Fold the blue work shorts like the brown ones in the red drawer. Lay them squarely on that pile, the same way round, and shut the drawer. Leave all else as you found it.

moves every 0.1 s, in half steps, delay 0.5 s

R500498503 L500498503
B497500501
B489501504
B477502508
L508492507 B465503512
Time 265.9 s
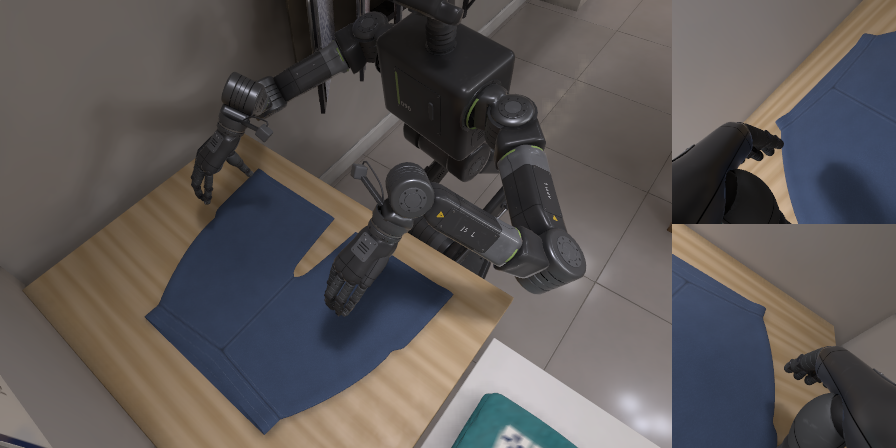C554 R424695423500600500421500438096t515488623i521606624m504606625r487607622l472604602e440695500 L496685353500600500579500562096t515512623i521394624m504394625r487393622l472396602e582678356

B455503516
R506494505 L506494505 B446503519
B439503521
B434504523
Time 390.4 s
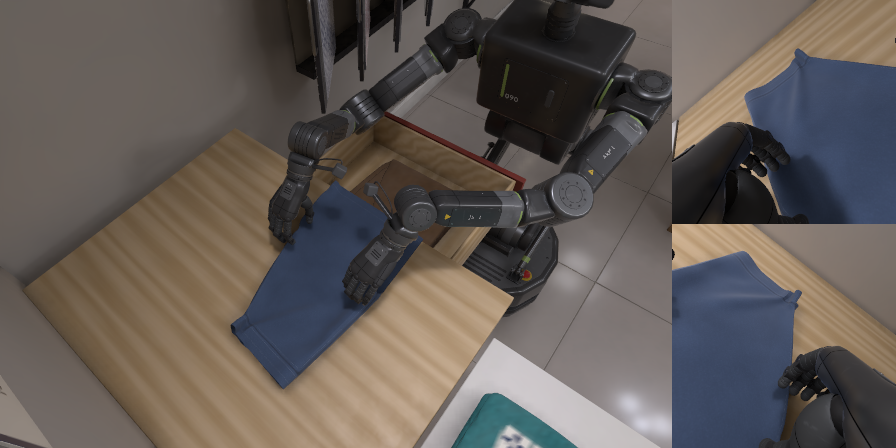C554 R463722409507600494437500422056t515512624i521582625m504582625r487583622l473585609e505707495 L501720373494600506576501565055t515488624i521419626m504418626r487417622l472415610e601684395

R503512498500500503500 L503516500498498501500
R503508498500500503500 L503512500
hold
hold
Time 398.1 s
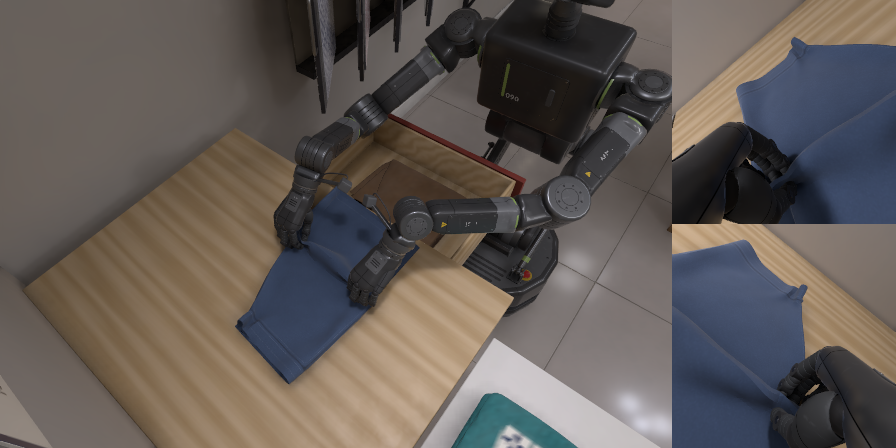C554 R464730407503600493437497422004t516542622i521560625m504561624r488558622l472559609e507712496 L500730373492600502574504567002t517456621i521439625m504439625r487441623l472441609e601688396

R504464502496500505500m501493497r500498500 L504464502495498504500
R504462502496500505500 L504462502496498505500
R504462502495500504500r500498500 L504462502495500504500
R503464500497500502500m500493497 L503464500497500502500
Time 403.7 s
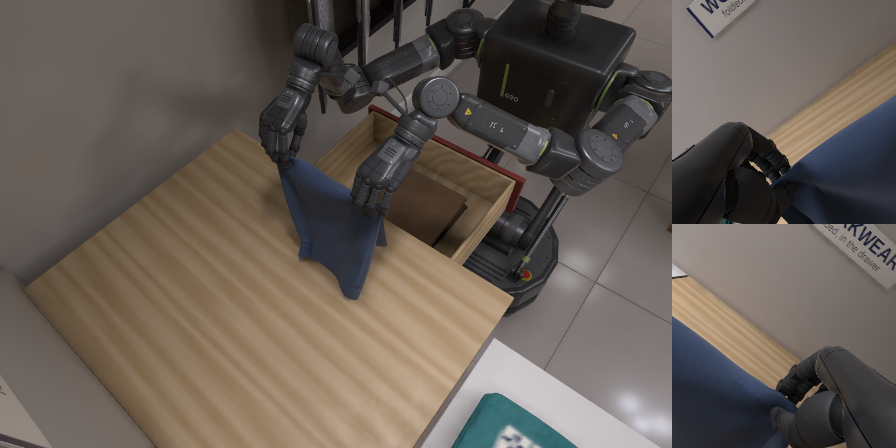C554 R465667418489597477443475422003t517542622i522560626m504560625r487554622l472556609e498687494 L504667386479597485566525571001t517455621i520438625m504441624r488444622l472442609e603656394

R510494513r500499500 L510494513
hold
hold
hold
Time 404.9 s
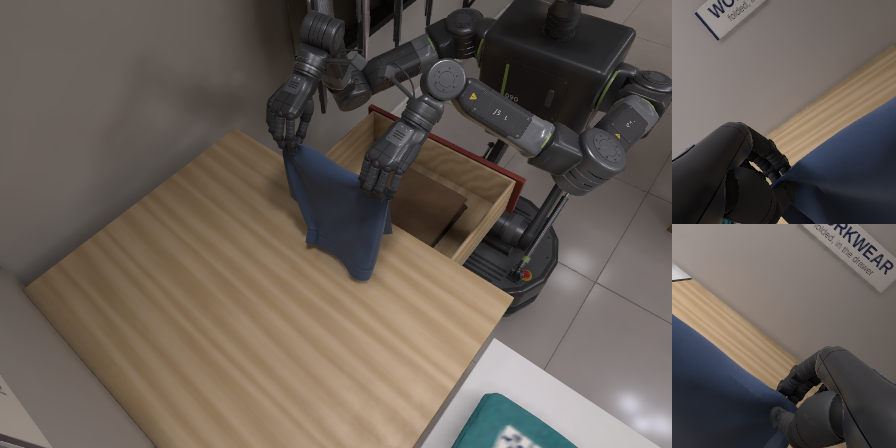C554 R468665423489596476444474421003t517543622i521560626m504560625r487553622l472555609e497688497 L507664392479597485565526572001t517455621i520438625m504441624r488444622l472442609e603656394

hold
hold
B498500500
B497500500
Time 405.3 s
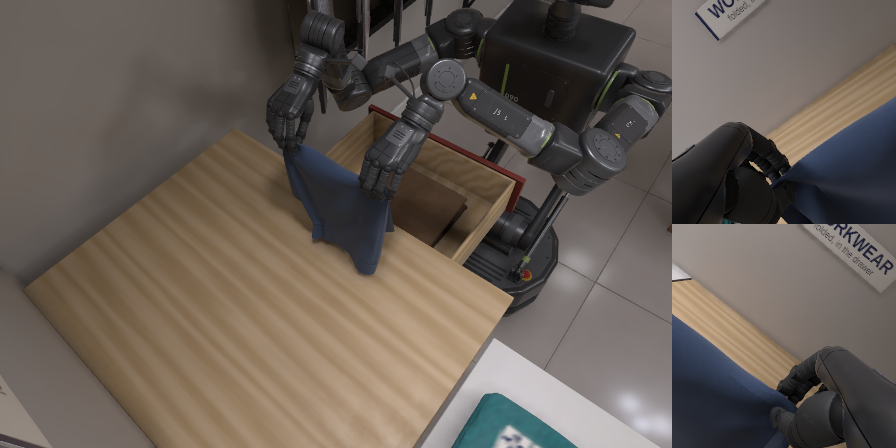C554 R468664423489596476444474421003t517543622i521560626m504560625r487553622l472555609e497688497 L507664392479597485565526572001t517455621i520438625m504441624r488444622l472442609e603655394

B495500500
L507496502498500501500 B493500500
B491500500
B490500500
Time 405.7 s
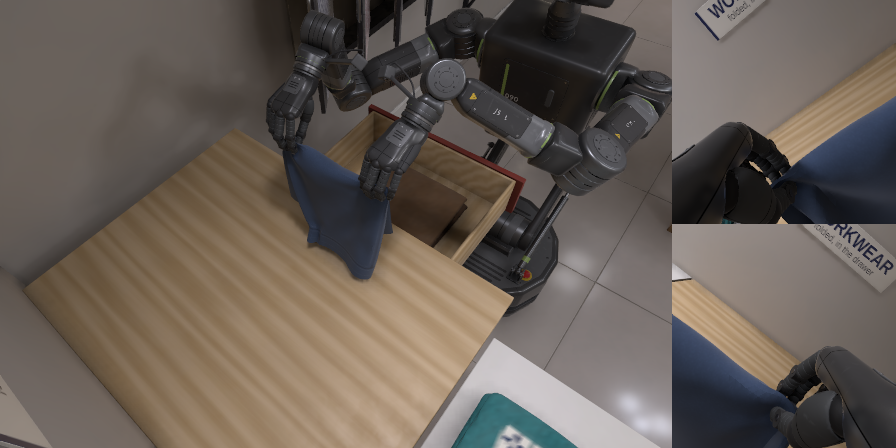C554 R468665423489596476444474421003t517543622i521560626m504560625r487553622l472555609e497688498 L507665392479597485565526572001t517455621i520438625m504441624r488444622l472442609e604655394

L503496500 B488500500
B487500500
B486500500
B485500500
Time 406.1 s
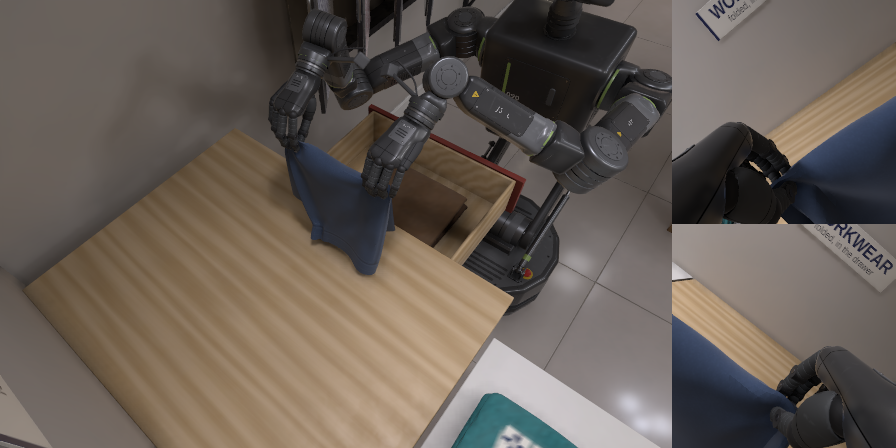C554 R470665425489596476444474421003t517543622i521560626m504560625r487553622l472555609e499688500 L509665394478596484565526571001t517455621i520438625m504441624r488444622l472442609e606656395

B484500500
B483500500
B483500499
B483500499
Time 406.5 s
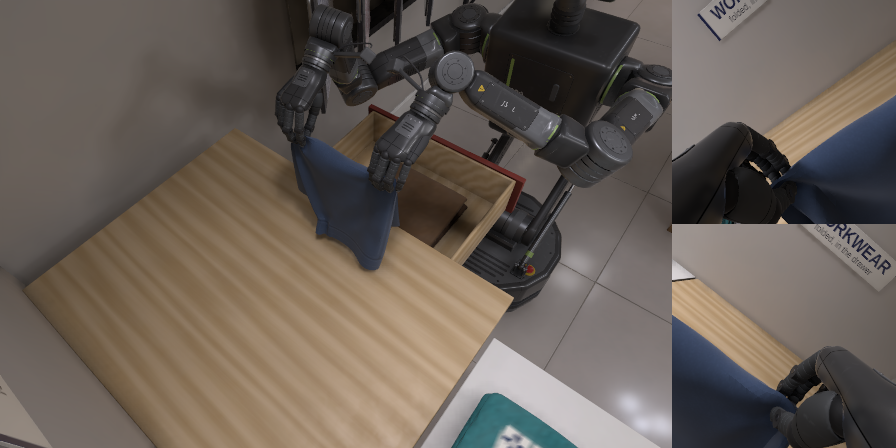C554 R473664429489596476444474421003t517543622i521560626m504560625r487553622l472555609e502688502 L512664398478596484565526571001t517455621i520438625m504441624r488444622l472442609e608656398

B483500500
B483500500
B483500500
B483500500
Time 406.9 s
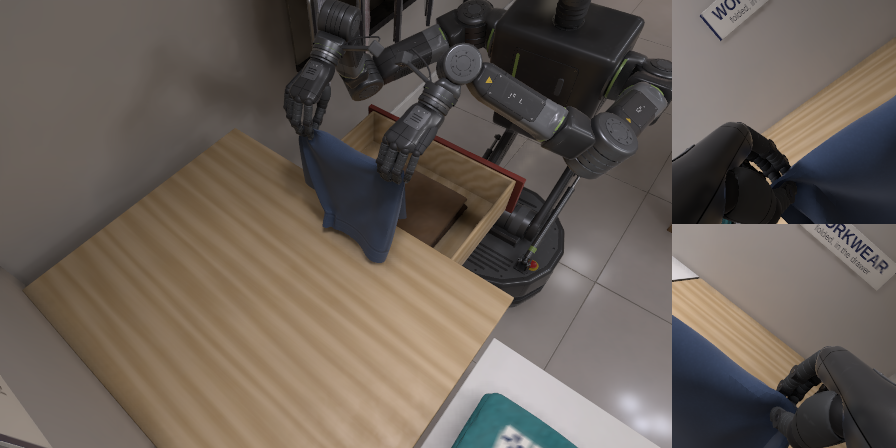C554 R477665434489596476444474421003t517543622i521560626m504560625r487553622l472555609e506688507 L516664403478596484565526571001t517455621i520438625m504441624r488444622l472442609e612656403

B484500500
B485500500
B486500500
B487500500
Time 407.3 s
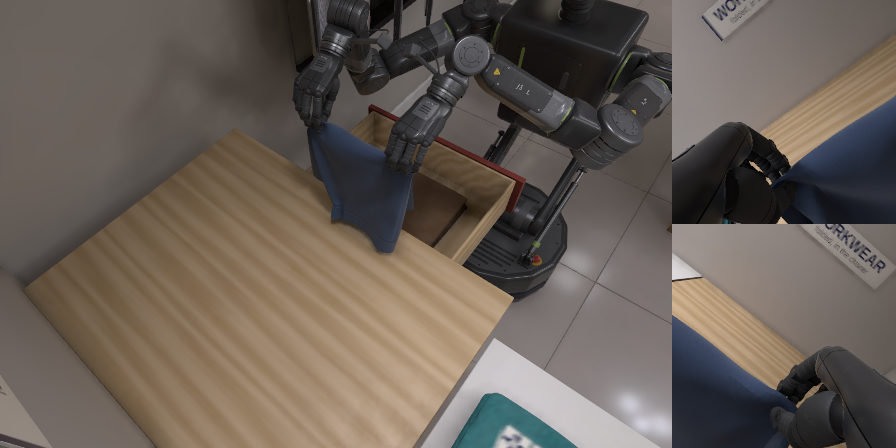C554 R482665440489596476444474421003t517543622i521560626m504560625r487553622l472555609e511688514 L521665409478596484565526571001t517455621i520438625m504441624r488444622l472442609e617656410

B489500500
B490500500
B492500500
B493500500
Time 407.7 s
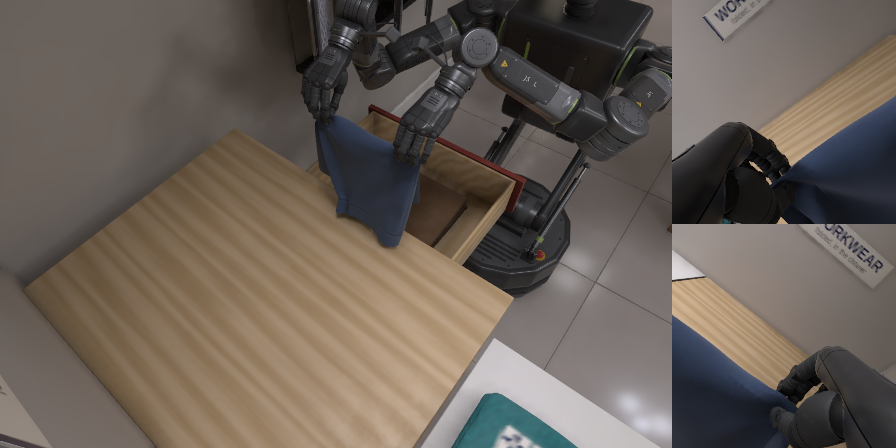C554 R486664445489596476444474421003t517543622i521560626m504560625r487553622l472555609e515688518 L525664413478596484565526571001t517455621i520438625m504441624r488444622l472442609e621656414

B495500500
hold
hold
hold
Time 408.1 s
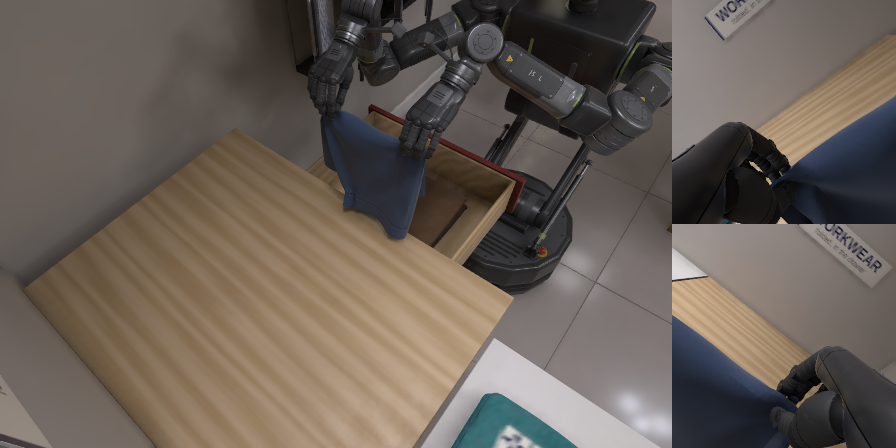C554 R489665448489596476444474421003t517543622i521560626m504560625r487553622l472555609e518688522 L528665417478596484565526571001t517455621i520438625m504441624r488444622l472442609e624656417

hold
hold
hold
hold
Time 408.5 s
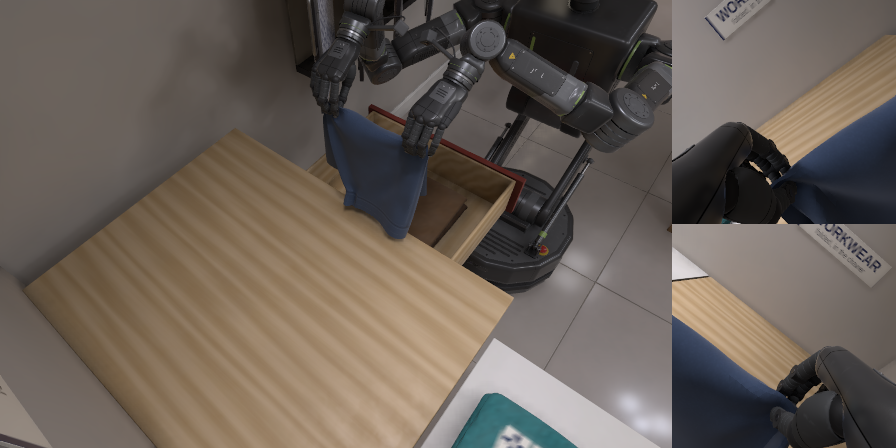C554 R490664449489596476444474421003t517543622i521560626m504560625r487553622l472555609e519688523 L529664418478596484565526571001t517455621i520438625m504441624r488444622l472442609e625656419

hold
hold
hold
hold
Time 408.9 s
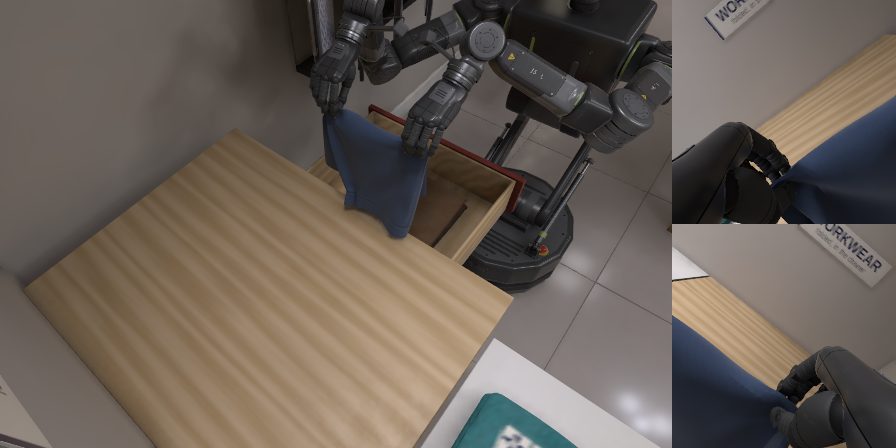C554 R490664449489596476444474421003t517543622i521560626m504560625r487553622l472555609e519688523 L529664418478596484565526571001t517455621i520438625m504441624r488444622l472442609e625656419

hold
hold
hold
hold
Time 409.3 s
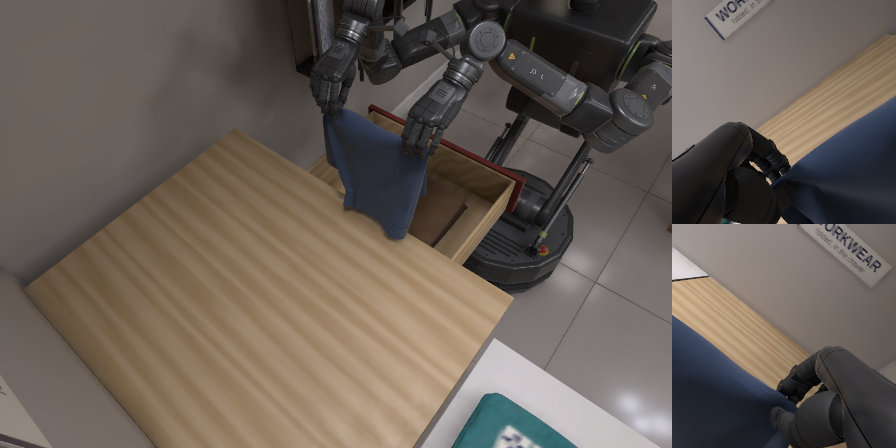C554 R490665449489596476444474421003t517543622i521560626m504560625r487553622l472555609e519688523 L529664418478596484565526571001t517455621i520438625m504441624r488444622l472442609e625656419

hold
hold
hold
hold
hold
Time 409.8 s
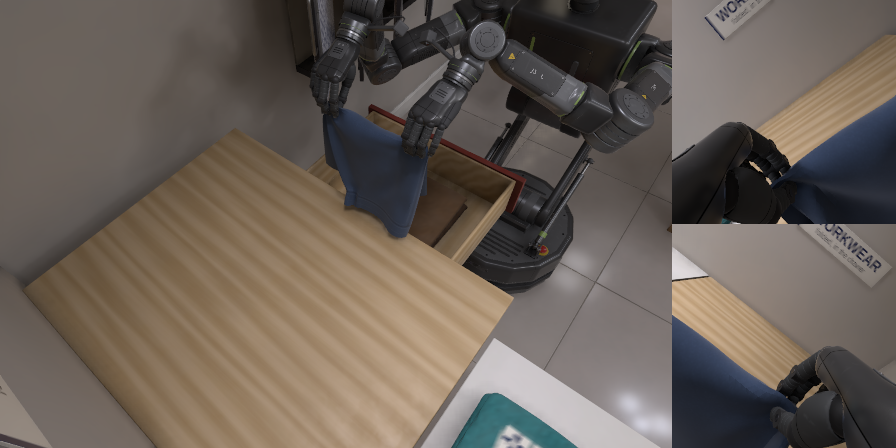C554 R490664449489596476444474421003t517543622i521560626m504560625r487553622l472555609e519688523 L529664418478596484565526571001t517455621i520438625m504441624r488444622l472442609e625656419

hold
hold
hold
hold
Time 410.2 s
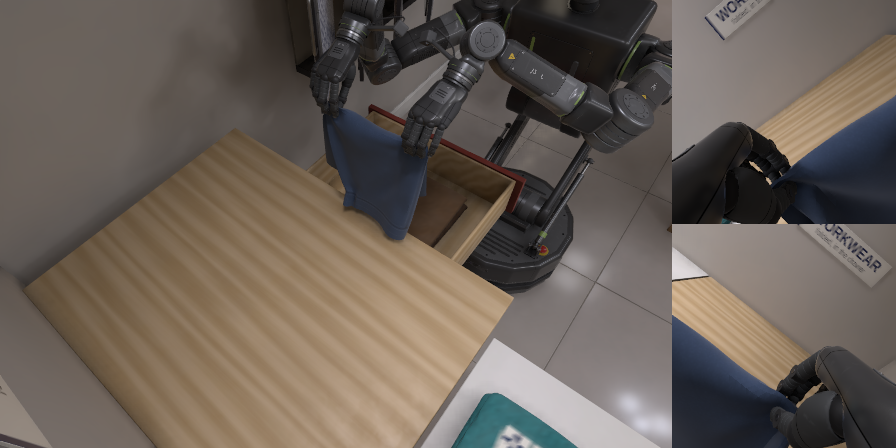C554 R490665449489596476444474421003t517543622i521560626m504560625r487553622l472555609e519688523 L529664418478596484565526571001t517455621i520438625m504441624r488444622l472442609e625656419

hold
hold
hold
hold
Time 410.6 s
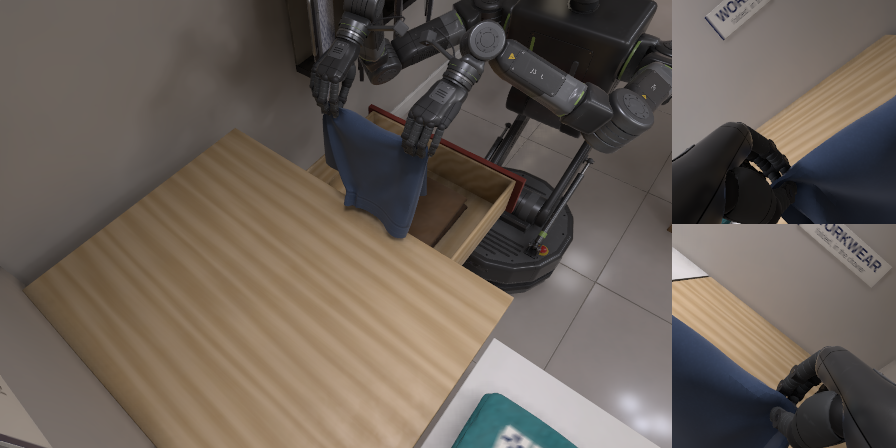C554 R490665449489596476444474421003t517543622i521560626m504560625r487553622l472555609e519688523 L529664418478596484565526571001t517455621i520438625m504441624r488444622l472442609e625656419

hold
hold
hold
hold
hold
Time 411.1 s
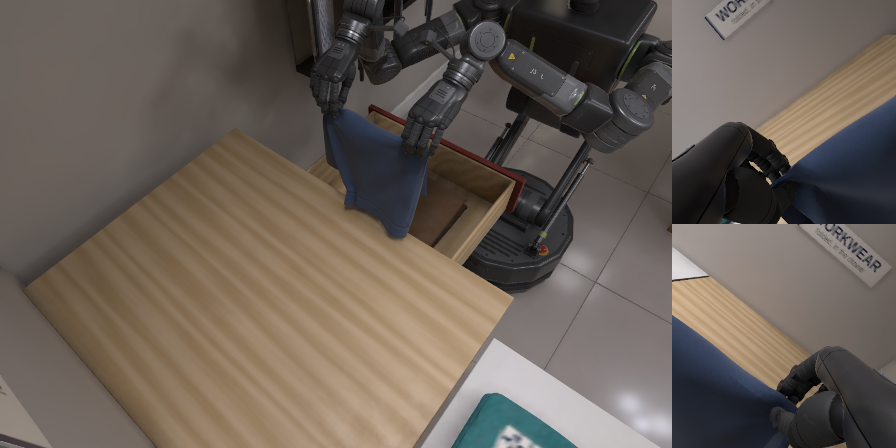C554 R490665449489596476444474421003t517543622i521560626m504560625r487553622l472555609e519688523 L529664418478596484565526571001t517455621i520438625m504441624r488444622l472442609e625656419

hold
hold
hold
hold
hold
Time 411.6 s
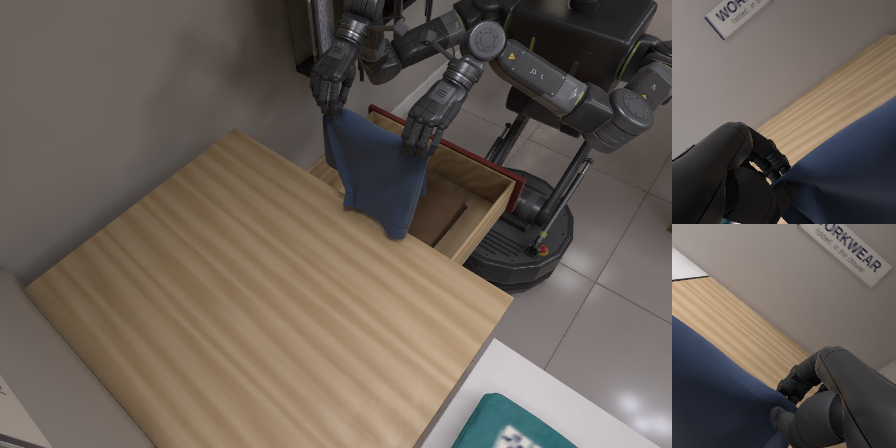C554 R490665449489596476444474421003t517543622i521560626m504560625r487553622l472555609e519688523 L529664418478596484565526571001t517455621i520438625m504441624r488444622l472442609e625656419

R509496505 L509498505
R514498512 L514498512
R520498520 L522498519
R526498523 L527498522
R526500523500498500500 L528500524
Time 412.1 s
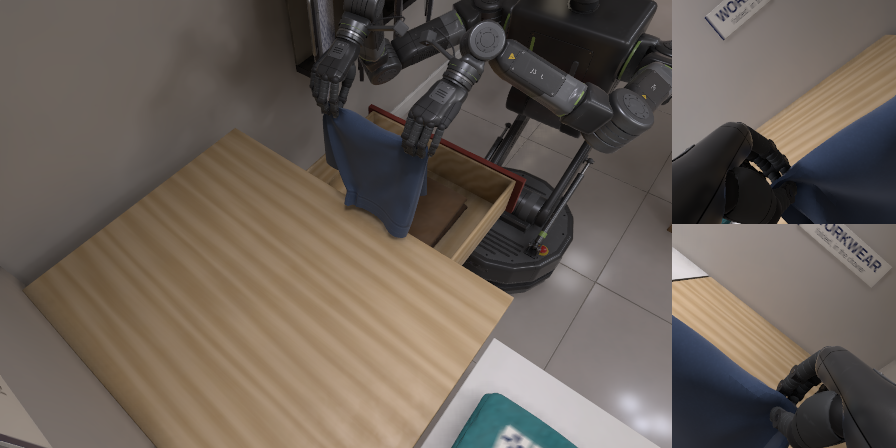C554 R490665449489596476444474421003t517543622i521560626m504560625r487553622l472555609e519688523 L529664418478596484565526571001t517455621i520438625m504441624r488444622l472442609e625656419

R524502522 L524502522500498500500
R520502520 L522502519
R517502515 L519504515
R513506510 L517504512
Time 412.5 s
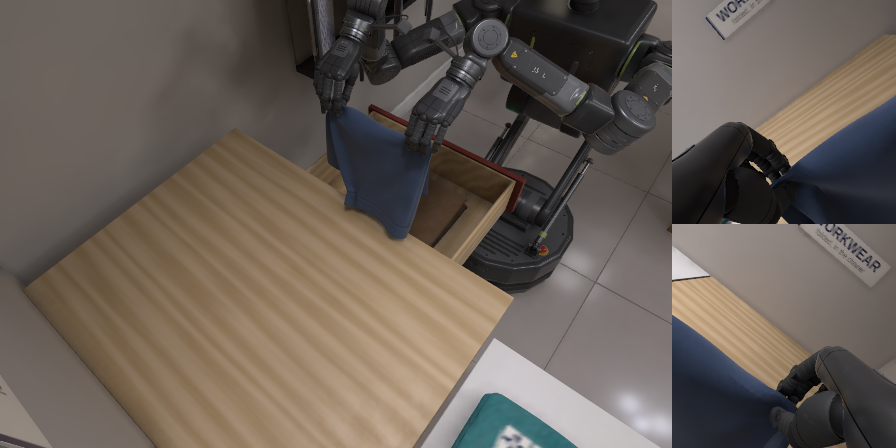C554 R493665452488596476444473421003t517543622i521560626m504560625r487553622l472555609e519690525 L532665421478596484565526571001t517455621i520438625m504441624r488444622l472442609e626656418

R512508509501498502500 L513506510
R509512508 L509510508
R508518507 L508516507
R506522505 L508522507
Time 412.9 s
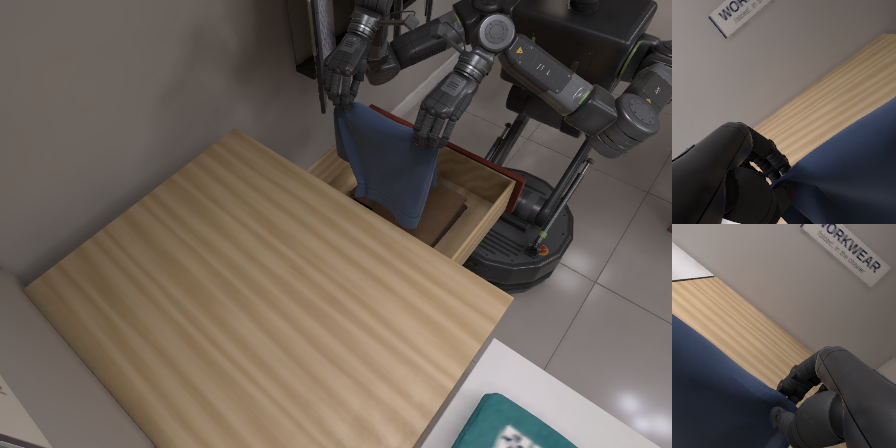C554 R496666456489596476445473421003t517543622i521560626m504560625r487553622l472555609e519691527 L535666424478596484564527572001t517455621i520438625m504441624r488444622l472442609e627657417

R508526504 L506524505
R505528504 L506528505
R505528504 L505528504
R504526502 L506528501e505514494
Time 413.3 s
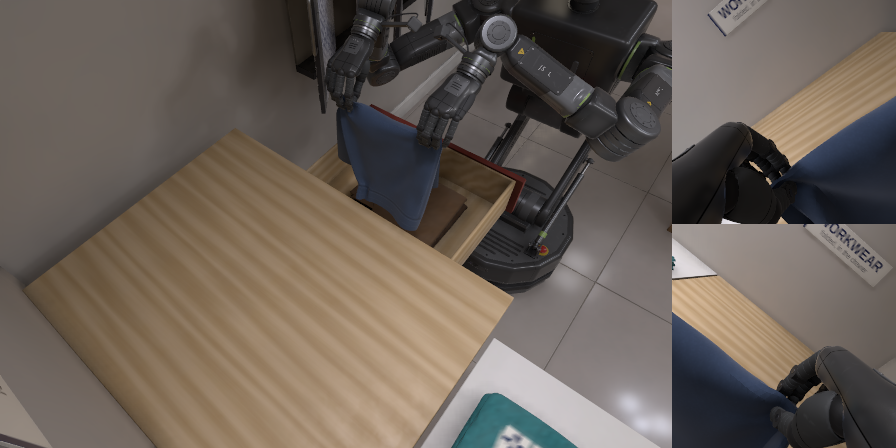C554 R498668457488596476446473420003t517543622i521560626m504560625r487553622l472555609e519694529 L537668426478596484564526572001t517455621i520438625m504441624r488444622l472442609e628658416

R504524502 L504526499e504512495
R502524499 L504524499e502512496
R500522497 L502524499e503516498
R499524496 L500524497
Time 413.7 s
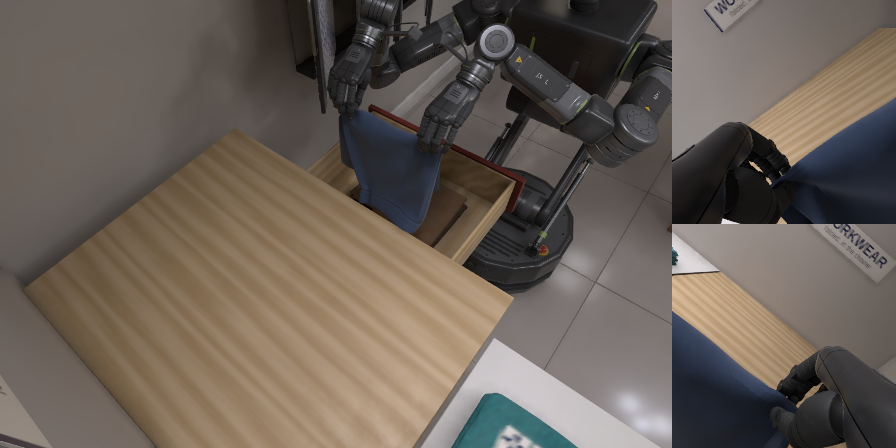C554 R498674458488596476446473420003t517543622i521560626m504560625r487553622l472555609e519698532 L538674427478596484564526572001t517455621i520438625m504441624r488444622l472442609e628662415

R499522496 L499524496
R498524494 L498524494
R497522492 L497522492
R495524491 L497522492
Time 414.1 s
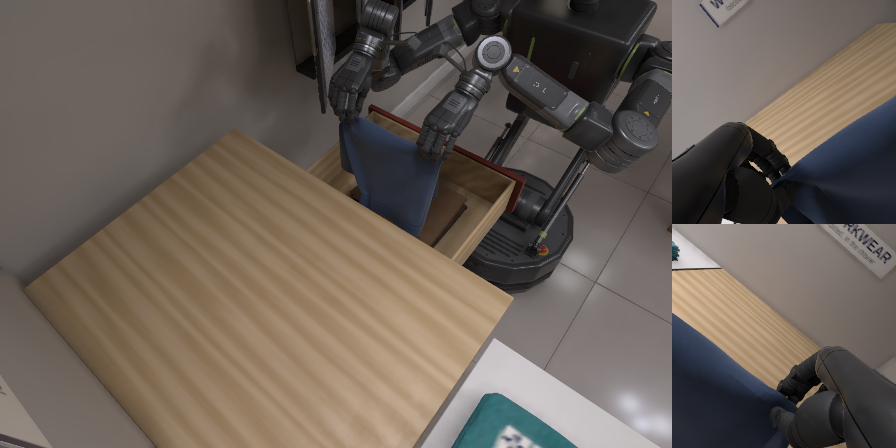C554 R498680458488596476446473420003t517543622i521560626m504560625r487553622l472555609e520703534 L538679427478596484564526572001t517455621i520438625m504441624r488444622l472442609e629665414

R497522492 L497522492
R497522492 L497522492
R498522494 L497524492
R497522492 L497524492
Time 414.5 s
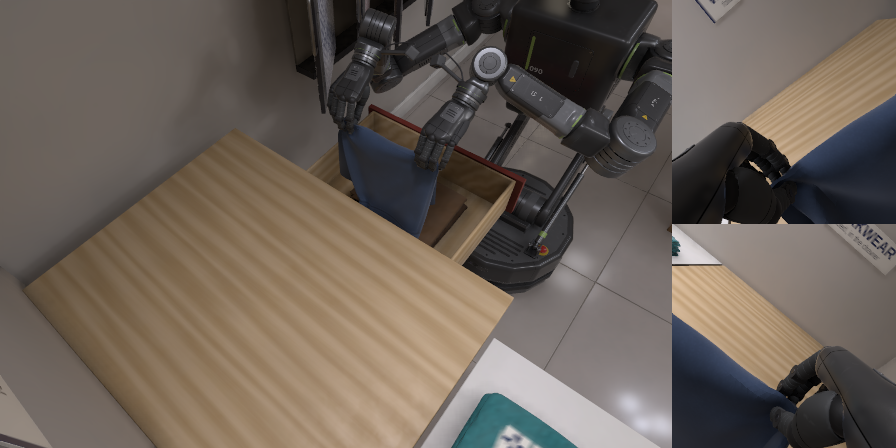C554 R497685457488596476446473420003t517543622i521560626m504560625r487553622l472555609e522706536 L537685426478596484564526572001t517455621i520438625m504441624r488444622l472442609e630668413

R496522495 L497522492
R496522495 L498522494
R498522494 L498524494
R498522494 L498524494
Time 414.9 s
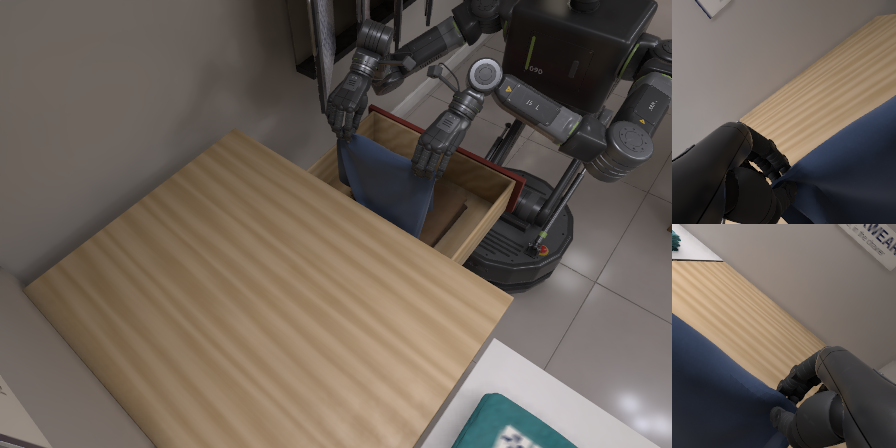C554 R496690455488596476446474420003t517543622i521560626m504560625r487553622l472555609e523708537 L536690425478596484564526572001t517455621i520438625m504441624r488444622l472442609e630671413

R498524494 L497524492e502508499
R498522494 L498522494
R498524494 L498522494
R499522496 L499522496
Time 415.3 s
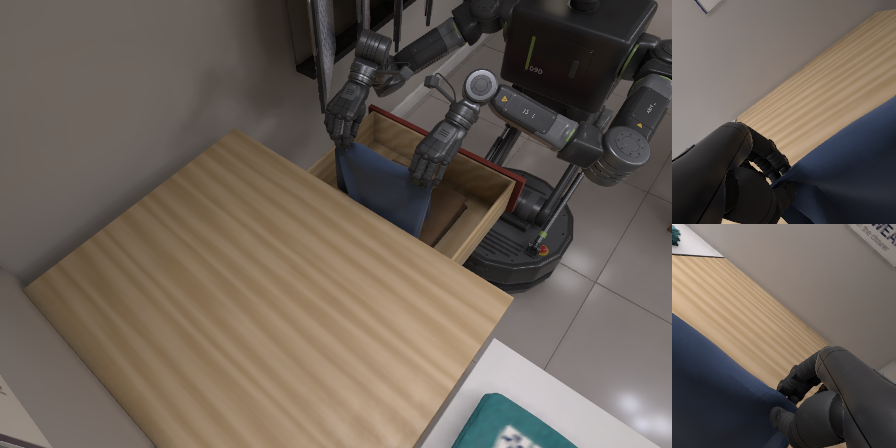C554 R495696454488596476446474420003t517543622i521560626m504560625r487553622l472555609e524711538 L535695423478596484564526572001t517455621i520438625m504441624r488444622l472442609e630674413

R500524497 L500524497
R503524500 L503524500
R503524500 L503526500
R502524503 L504526502
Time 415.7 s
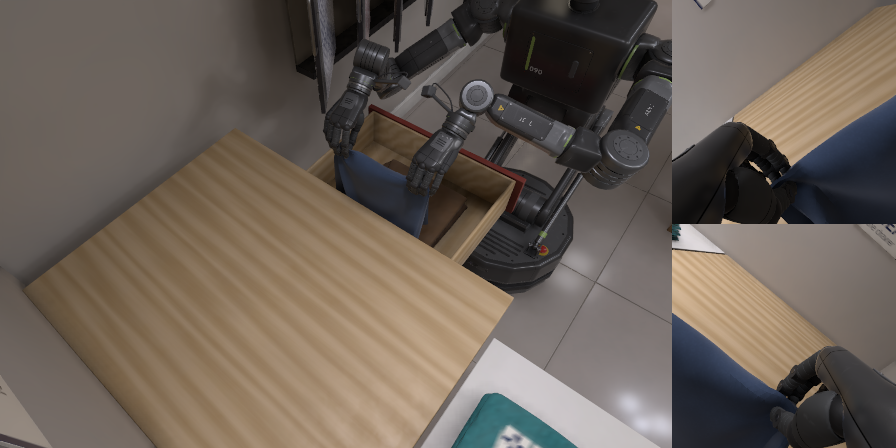C554 R494701453488596476446474420003t517543622i521560626m504560625r487553622l472555609e526714539 L533701422478596484564526572001t517455621i520438625m504441624r488444622l472442609e630677413

R502524503 L504524502
R504524502 L504524502
R504522502 L504524502
R505522504 L507524502
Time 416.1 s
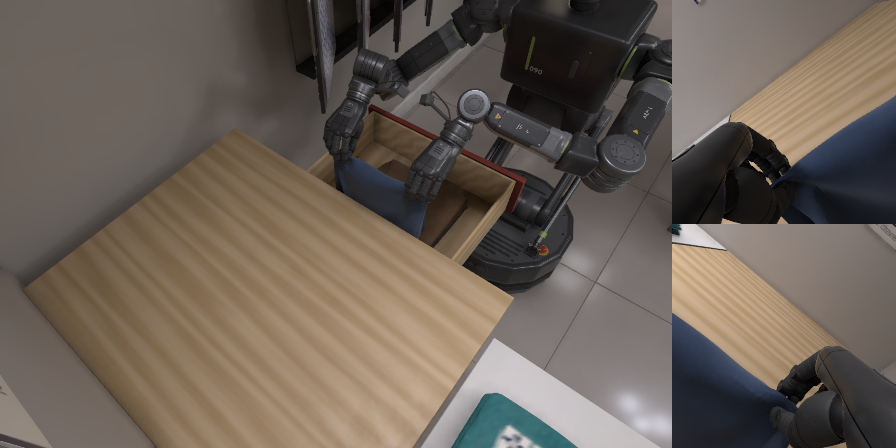C554 R493707452488596476446474420003t517543622i521560626m504560625r487553622l472555609e527717541 L533707421478596484564526572001t517455621i520438625m504441624r488444622l472442609e631680413

R506520505 L507522502
R509518508 L508518507
R511516511 L511518511e503506498
R514516515 L515516516
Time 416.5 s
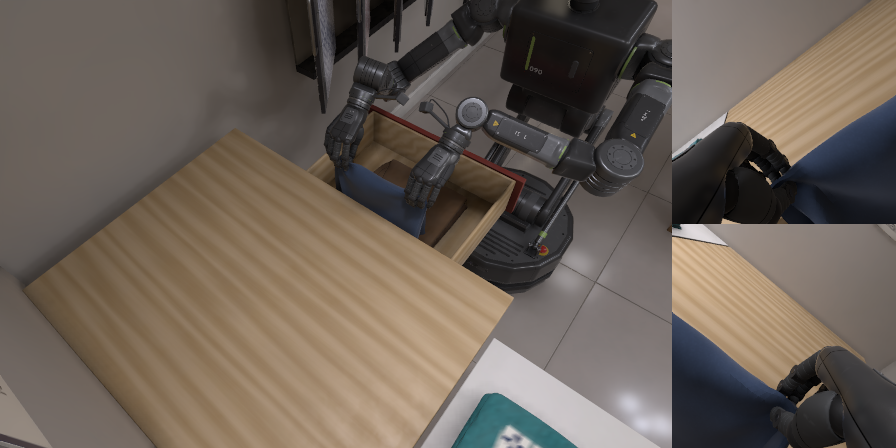C554 R494713452488596476446474420003t517543622i521560626m504560625r487553622l472555609e529720543 L533712422478596484564526572001t517455621i520438625m504441624r488444622l472442609e631684413

R518516517 L518516517
R519514518 L517514519
R517514519 L519514518
R517514519 L517514519
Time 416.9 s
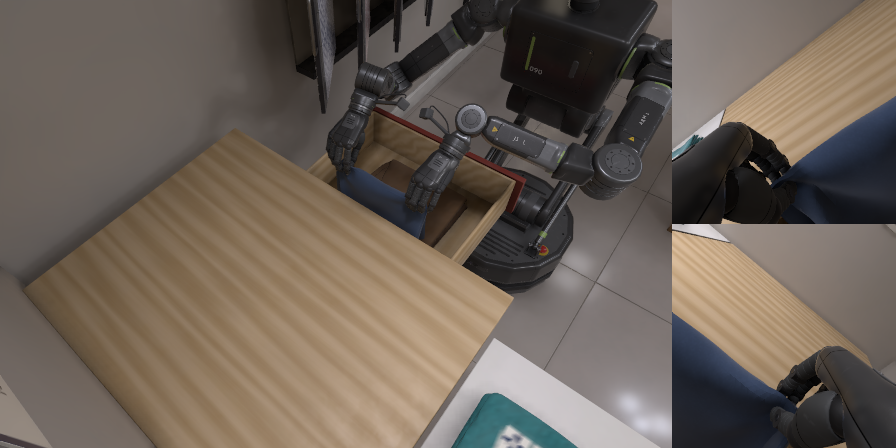C554 R495717454488596476446473420003t517543622i521560626m504560625r487553622l472555609e531723546 L534717423478596484564526572001t517455621i520438625m504441624r488444622l472442609e632686413

R516512518 L518514517502500499500
R516512518502500499500 L516514518
R516512518 L518512517
R518512517 L516512518
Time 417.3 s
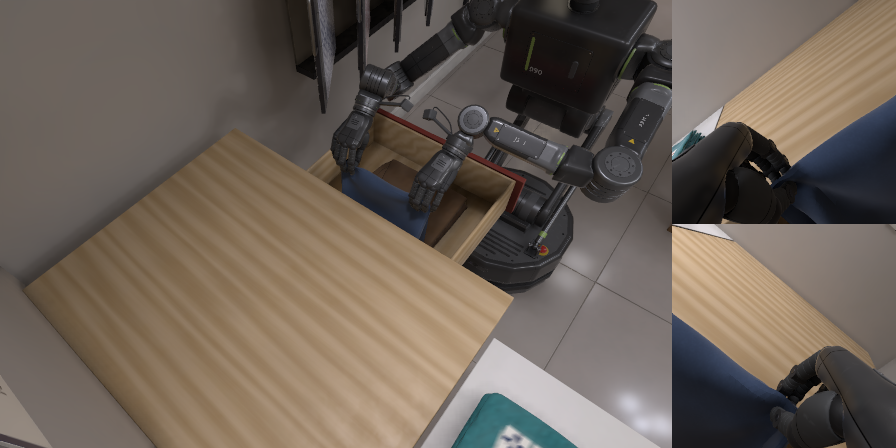C554 R497720457488596476446473420003t517543622i521560626m504560625r487553622l472555609e532725549 L537720426478596484564526572001t517455621i520438625m504441624r488444622l472442609e633687412

R518512517 L518512517
R516510518502500499500 L517512519502500499500
R516510518 L517512519
R516508518 L516508518e501502502
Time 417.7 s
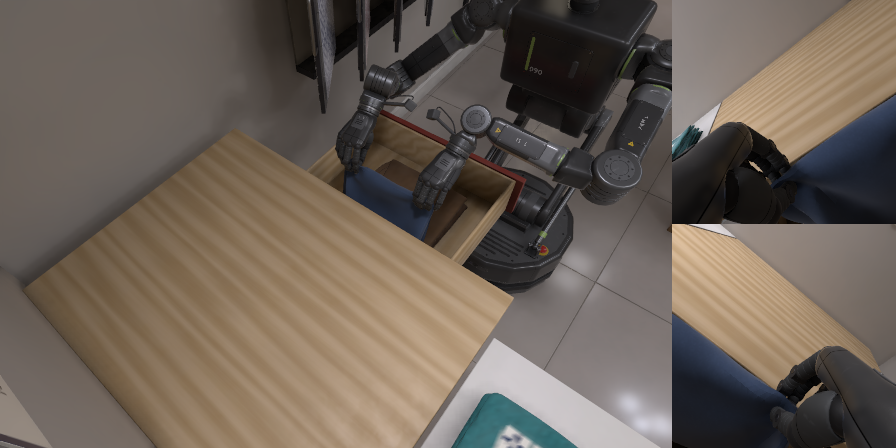C554 R501724461489597476445474420003t517543622i521560626m504560625r487553622l472555609e534727555 L540724430479597485565526572001t517455621i520438625m504441624r488444622l472442609e634691412

R515508516 L514508515
R511504511 L513504510
R509504508 L510504510
hold
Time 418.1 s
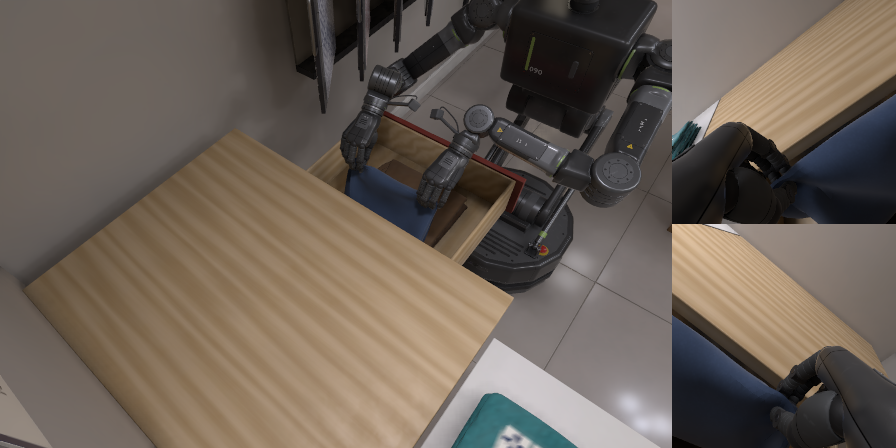C554 R503726464489597477445475420003t517543622i521560626m504560625r487553622l472555609e536728558 L543726433479597485565525572001t517455621i520438625m504441624r488444622l472442609e635692413

hold
hold
hold
R506500505 L507500502
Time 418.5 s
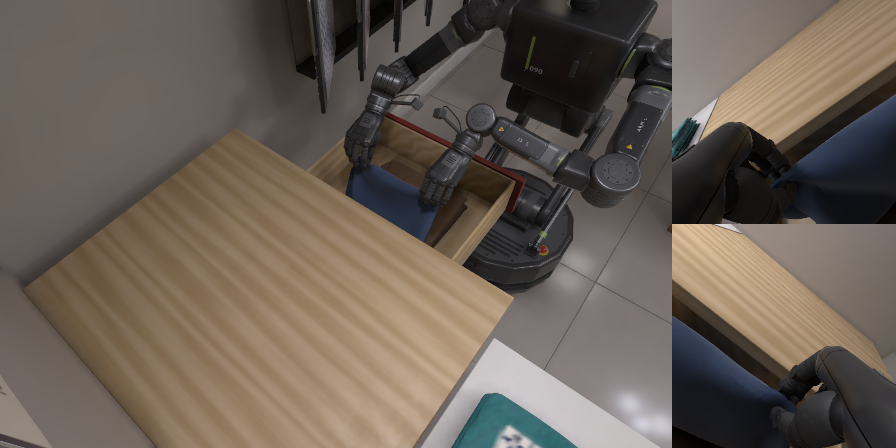C554 R505728467489597477445475420003t517543622i521560626m504560625r487553622l472555609e538729562 L545728436479597485565525572001t517455621i520438625m504441624r488444622l472442609e635693413

R510504507502500499500 L510504507502500499500
R515508513 L515510513
R518512517502500499500 L516514518502500499500
R519514521502500499500 L517516519502500499500
R519514521502500499500 L517514519503500498500
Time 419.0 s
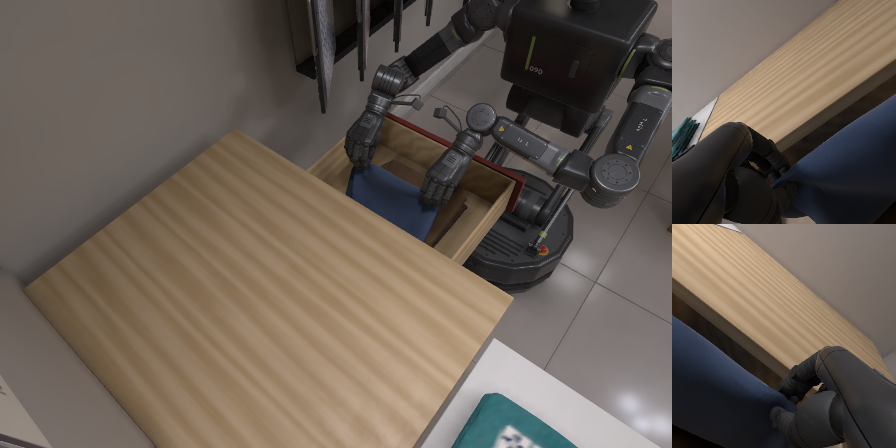C554 R506729467490597477445475420003t517543622i521560626m504560625r487553622l472555609e538729562 L545728436479597485565525572001t517455621i520438625m504441624r488444622l472442609e635694413

R517514519503500498500 L519514518
R519516518 L520516520
R519514518 L519516518502500499500
R519516518502500499500 L517516519503500498500e501506502
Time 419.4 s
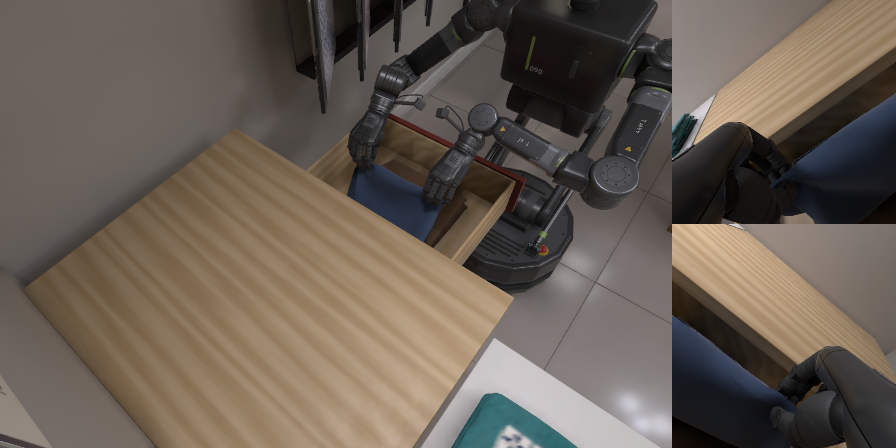C554 R509731470491597478445477420003t517543622i521560626m504560625r487553622l472555609e540731566 L548732439480597487565523572001t517455621i520438625m504441624r488444622l472442609e636696413

R517514519503500498500 L517516519
R517516519 L517516519503500498500
R517516519503502498500 L519516518
R519516518 L519516518
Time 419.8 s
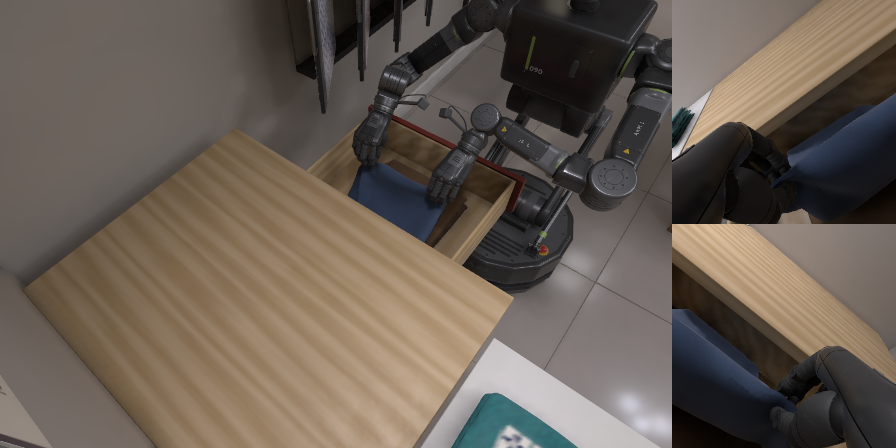C554 R512735474492598479445478419003t517543622i521560626m504560625r487553622l472555609e542731569 L551735442481597488565522573001t517455621i520438625m504441624r488444622l472442609e636698414

R519516518502500499500 L519516518502502499500
R519516518502500499500 L516516518503502498500
R517516519503500498500 L516516518503500498500
R516516518505500496500 L517516519505500496500
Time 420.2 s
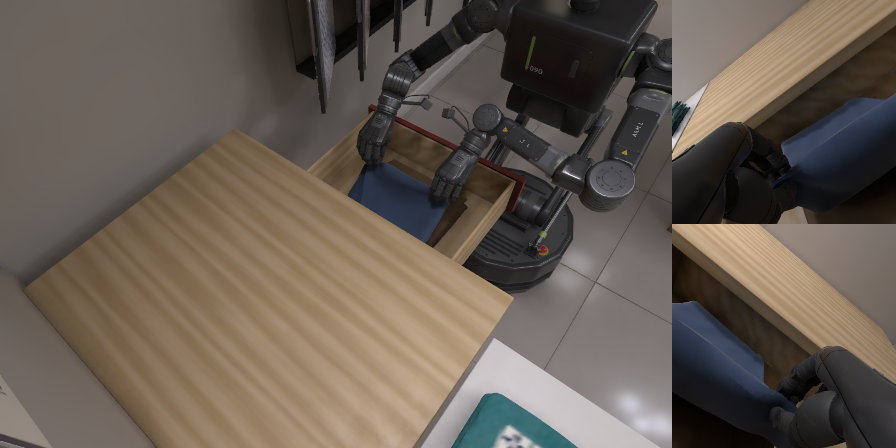C554 R515739478493598481444480419003t517543622i521560626m504560625r487553622l472555609e546732575 L555739447483598490566519573001t517455621i520438625m504441624r488444622l472442609e637701415

R516518518505498496500 L517518519505500496500
R518518517505500496500 L518518517505500496500
R518516517505500496500 L518518517505500496500e501508502
R516516518505500496500 L516516518505500496500
